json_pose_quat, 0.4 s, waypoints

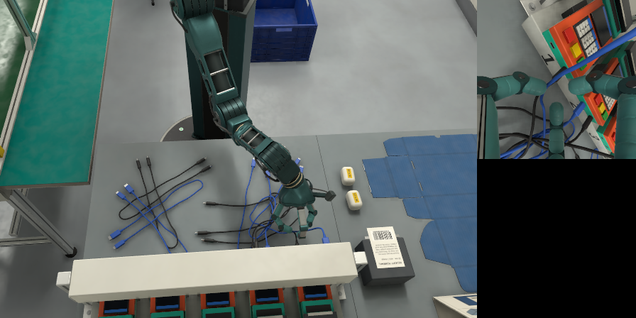R 504 486 76, 62 33 -71, 72 -60 35, 29, tips 0 -22 137, 21 12 137, -19 11 136. Base. Camera 933 427 1086, -50 -15 -85, -35 94 4
{"arm": {"position": [0.504, 0.486, 0.076], "rotation": [0.007, 0.811, 0.446, 0.379], "gripper": 0.029, "thumb": [0.000, -0.022, 0.137], "index": [0.021, 0.012, 0.137], "middle": [-0.019, 0.011, 0.136]}, "base": [0.000, 0.000, 0.000]}

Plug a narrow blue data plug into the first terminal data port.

{"arm": {"position": [0.494, 0.483, 0.088], "gripper": 0.028, "index": [0.019, 0.011, 0.136], "middle": [-0.020, 0.012, 0.136]}}
